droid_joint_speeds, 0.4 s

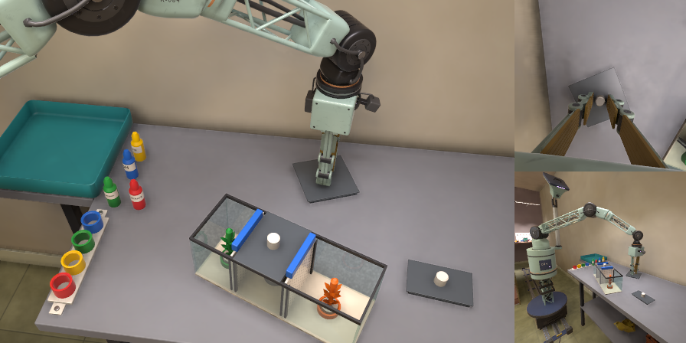R joints -35 67 55 0 58 43, 884 595 836, 0 0 -100, -15 -99 0, 36. Torso joints 147. Base. Camera 830 -215 1653, -9 69 -72, 99 13 0

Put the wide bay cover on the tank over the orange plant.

[0.00, 0.00, 0.00, 0.00, 0.00, 0.00, 0.93, 0.000, 0.000, 0.000, 0.000]
